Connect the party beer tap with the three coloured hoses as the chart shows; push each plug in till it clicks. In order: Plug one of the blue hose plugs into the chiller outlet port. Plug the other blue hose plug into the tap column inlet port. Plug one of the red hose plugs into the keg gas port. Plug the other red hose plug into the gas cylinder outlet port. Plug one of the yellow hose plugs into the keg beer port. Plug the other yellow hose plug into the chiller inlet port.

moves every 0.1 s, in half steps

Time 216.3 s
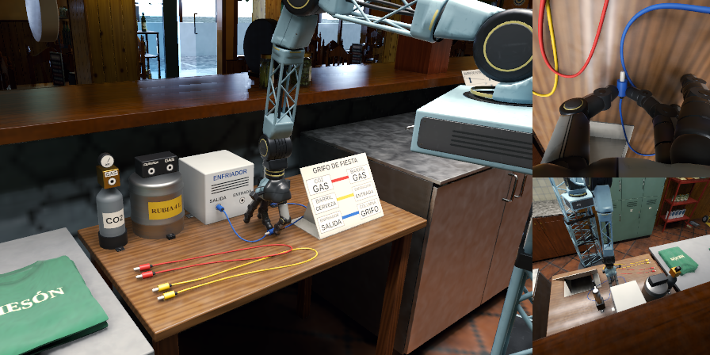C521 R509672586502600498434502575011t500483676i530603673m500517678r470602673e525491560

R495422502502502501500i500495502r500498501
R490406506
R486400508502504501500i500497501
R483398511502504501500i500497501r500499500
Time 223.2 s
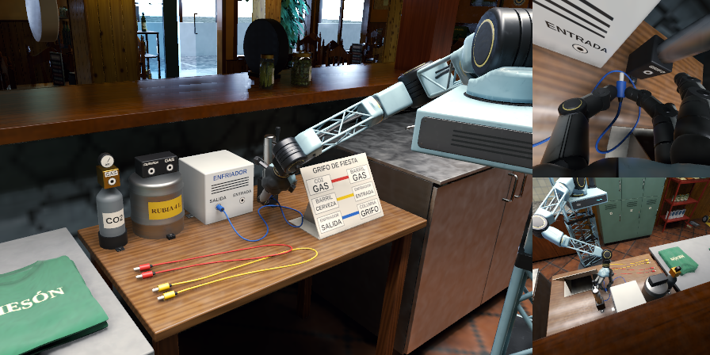C521 R507660622485575564564458564010t500482676i530595676m500515676r470595676e618555601

R540516556504526497500e491502500
R541516546503514499500e512504500
R533512535e521502500
R518506517
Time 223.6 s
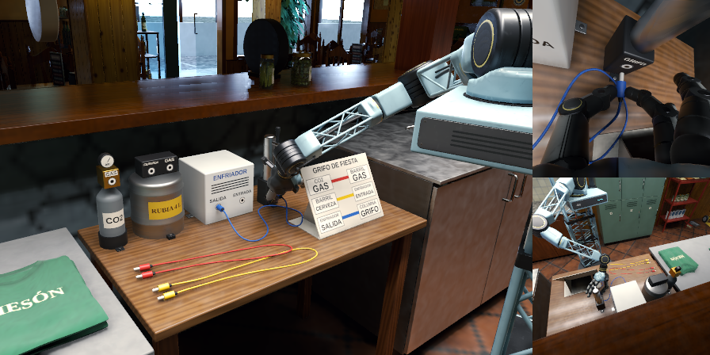C521 R515663631494574567571456555010t500482676i530594676m500515676r470595676e619555601

R504502505
R500500500501500498500
hold
hold
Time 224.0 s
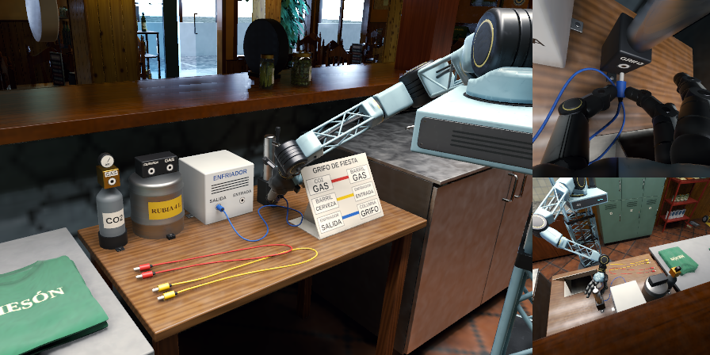C521 R516663632494574567571456555010t500482676i530594676m500515676r470595676e620555601

R496498503500502500500
R494496506
R494496506500502500500
R496496507500502500500
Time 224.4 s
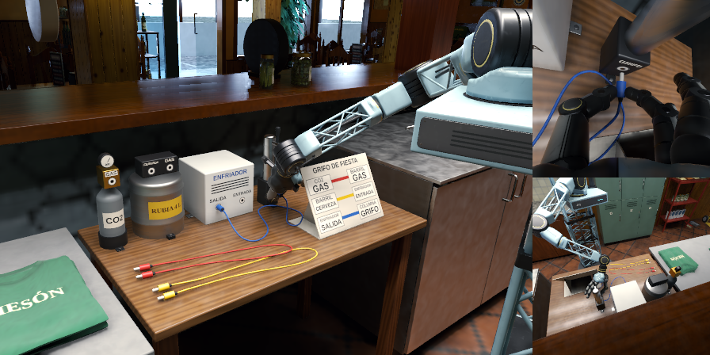C521 R515662633495574567572456554010t500482676i530594676m500515676r470595676e619554601

R497498505
hold
hold
R500500500
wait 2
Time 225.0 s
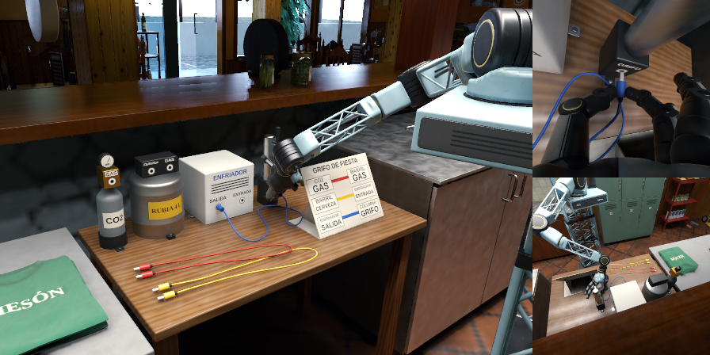C521 R514662634495574567572456554010t500482676i530594676m500515676r470595676e618554602

R497500501
R494500506
R490500513
R488500518
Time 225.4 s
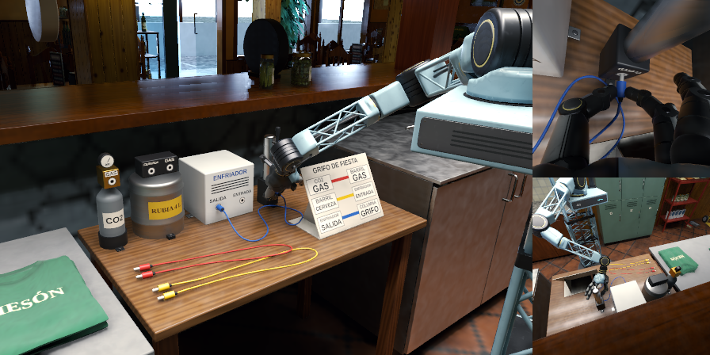C521 R513663636496574567572456554010t500482676i530594676m500515676r470595676e617554602

R486500517
R487498516
R490498515
R489498517
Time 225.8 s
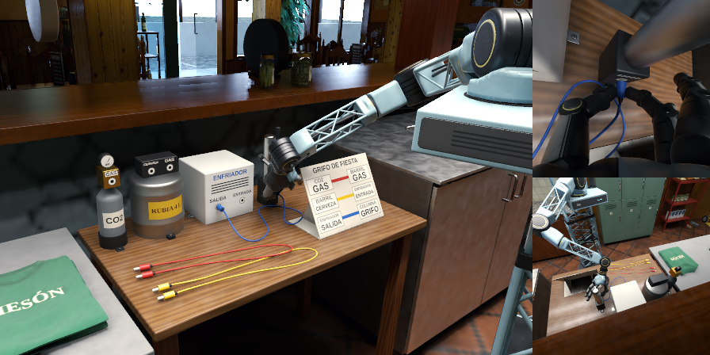C521 R512663637496574567572456554010t500482675i530594676m500515676r470595676e615554602

R487498516
R488500514e497506498
R491498511
hold
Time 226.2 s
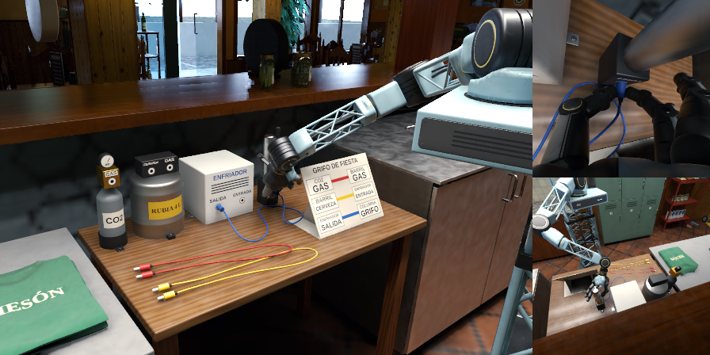C521 R511663638496574567572456554010t500482675i530594676m500515676r470595676e615554601

hold
R494498506
R496498503
R500498500
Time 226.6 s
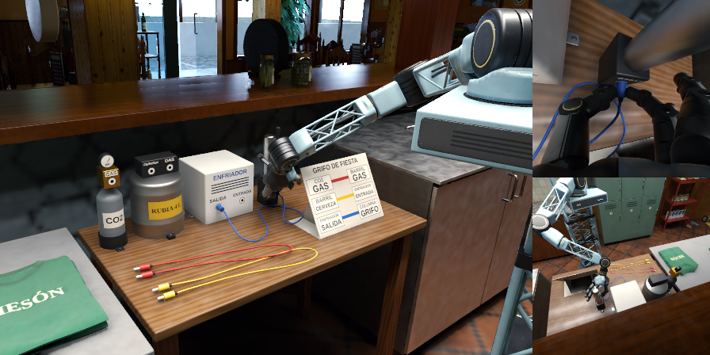C521 R511663638496574567572456554010t500482675i530594676m500515676r470595676e615554601

R502498497
hold
R500498496
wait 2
R500500500
hold
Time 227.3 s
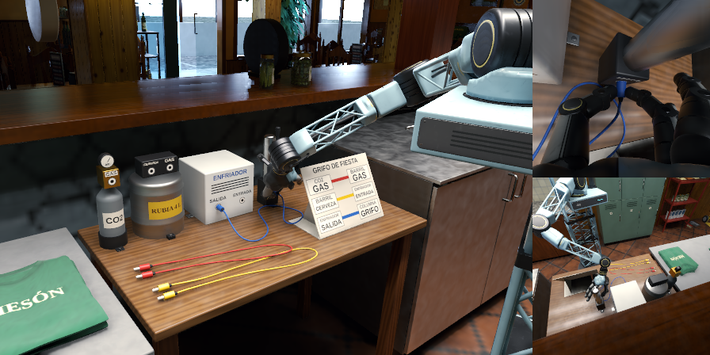C521 R512663638496574567572456554010t500482676i530594676m500515676r470595676e615554601

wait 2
R501498498t500521491m500471486
R502498497t500504499m500494499
Rt500499500m500500501
Rm500500499
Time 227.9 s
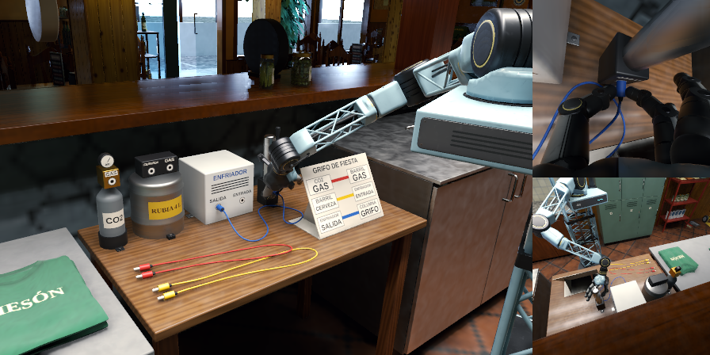C521 R512662638495574567572456554013t500480676i530594676m500516678r470595676e616554602

Rt500500499m500500499
Rt500500499m500500499
Rt500498499i500502499m500501499r500502499
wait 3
Ri500502499r500502499
Ri500515492m500501501r500514493
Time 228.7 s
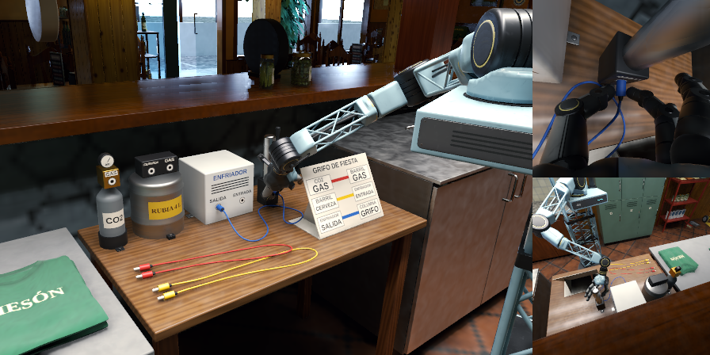C521 R512662638495574567572456554018t500477675i530596675m500518676r470596675e616554602

R499496493i500520488m500502502r500520488
R501484478r500519488
R497474457t500499501i500512492m500501501r500515489
R484472429i500508494e485502498
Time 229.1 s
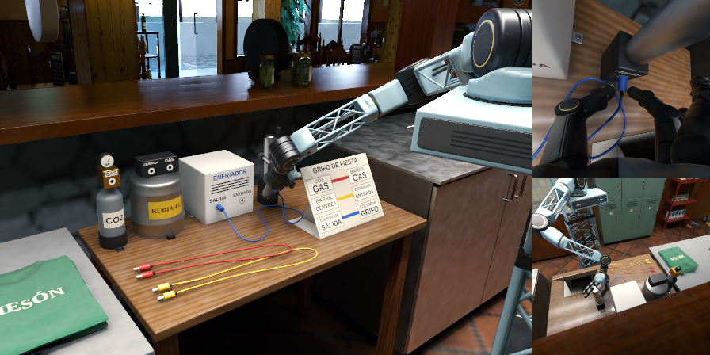C521 R512660633495574567572456554020t500477675i530616663m500521678r470619662e616553602

R468478409i500507495r500506495e469510494
R456484398498498499500i500505496e441500495
R453488396496494495500e420472499
R451492395490484492500
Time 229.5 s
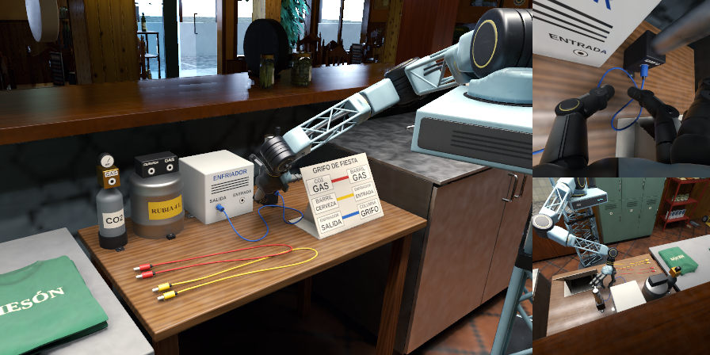C521 R504656613494575566570456556021t500476676i530624658m500521678r470624657e606552601

R448490396486474488500i500501499
R450492397483470486500e450484495
R449490398480470487500e451486493
R449492398480470487500e450488491
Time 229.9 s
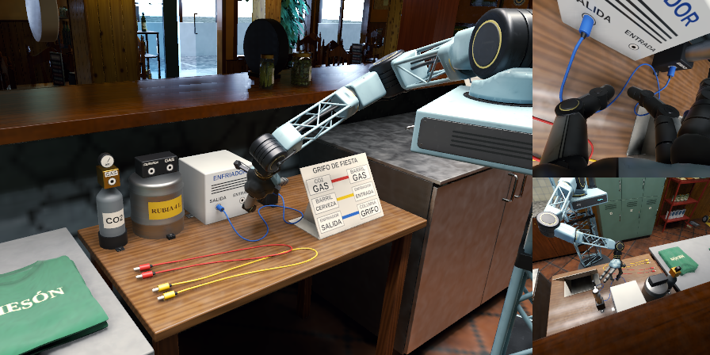C521 R493654592489582556554458573021t500476676i530625657m500521678r470624657e594547601

R450490397482470488500e445488488
R448492396482470488500e443494484
R447492397482470488500e439492482
R449492398482470488500e438492479
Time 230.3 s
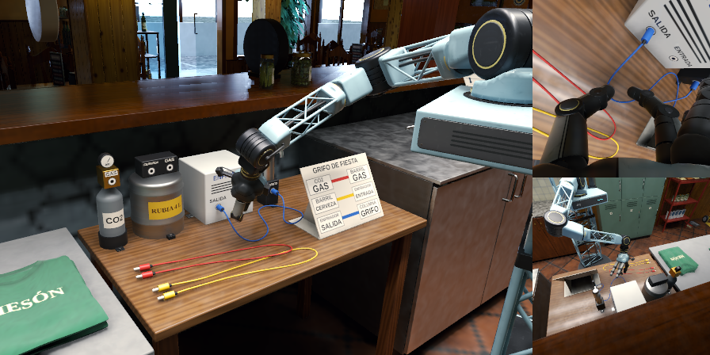C521 R482653570486589543533463587021t500476676i530625657m500521678r470624657e582545598

R449492398482470488500e437494477
R446492399482470488500e435498473
R442496403482470488500e432500469
R431500409482470488500e427504462
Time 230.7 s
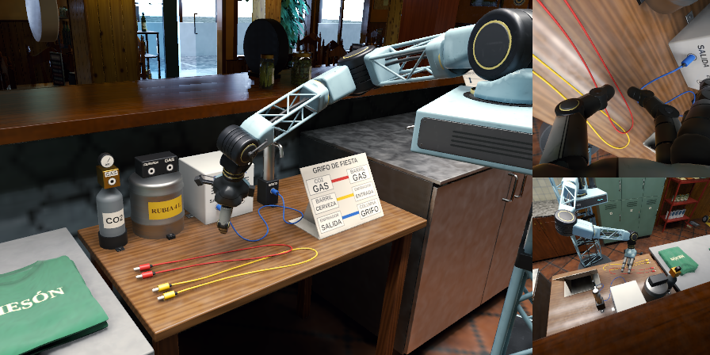C521 R471651549487595528510473596021t500476676i530625657m500521678r470624657e568544592

R420506421482472488500e424510455
R408516435482472488500e422518447
R401526452482470488500e422520443
R394530468483470489500e423522437
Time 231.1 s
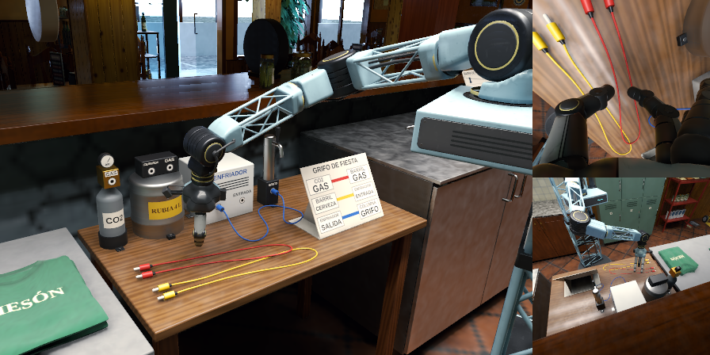C521 R452655534492599514487485598021t500476676i530625657m500521678r470624657e551547582

R392532481485472490500e425528429
R398532487484474491500
R407530490486476492500
R423524494490480494500
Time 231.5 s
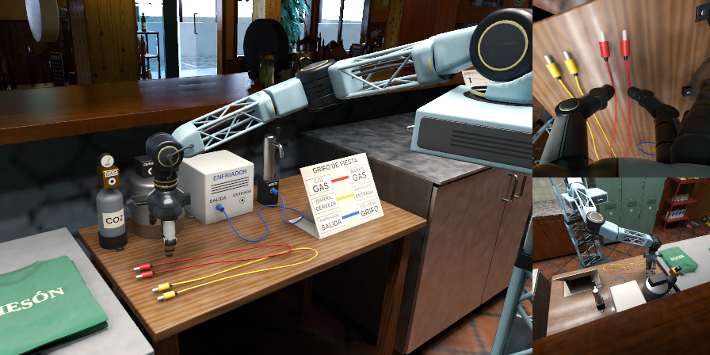C521 R431661530500600501468499595021t500476676i530625657m500521678r470624657e535553566

R441518495493484496500
R470510500
R492504502499498502500
hold
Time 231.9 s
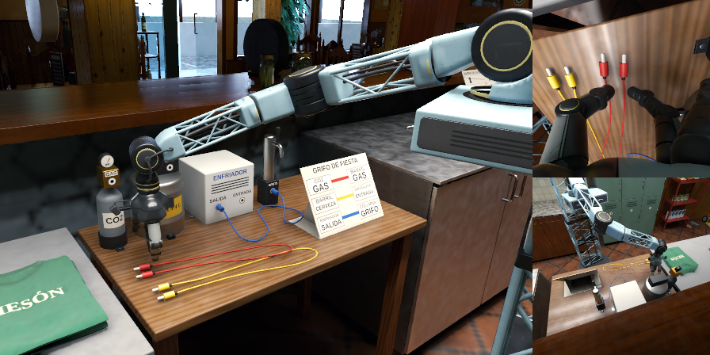C521 R424664529502600497461503592021t500476676i530625657m500521678r470624657e528555557

hold
R490510497
R478520495
R476528494502500501500
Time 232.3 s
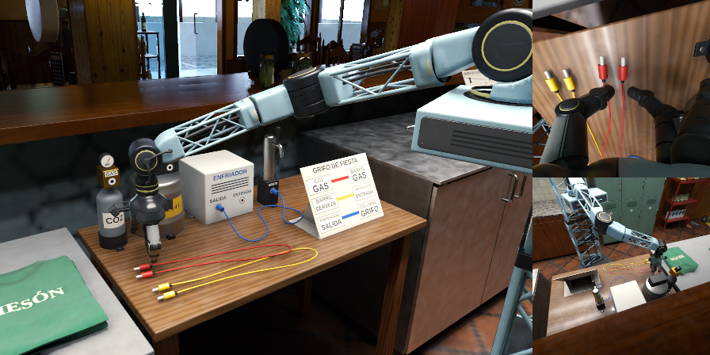C521 R422666529502600497461503592021t500476676i530625657m500521678r470624657e526556555

R481530494
R490530497
R497528498
R498522499
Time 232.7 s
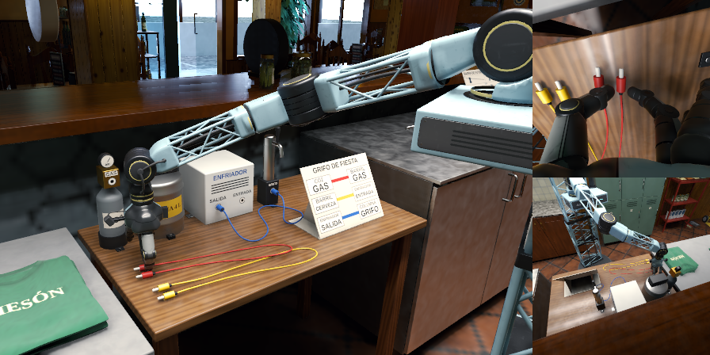C521 R419672528501600498461503592021t500476676i530625657m500521678r470624657e524559549

R500516500
hold
hold
Rt500503499m500499500
